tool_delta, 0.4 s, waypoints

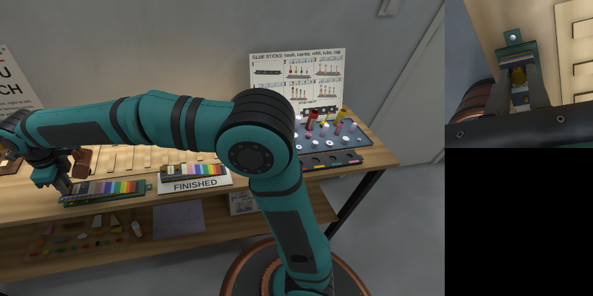R -458 605 425, 0 100 1, -19 -1 98, 20. Camera 1448, 2 71 71, 100 -2 0

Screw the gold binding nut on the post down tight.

R500500501501500519515
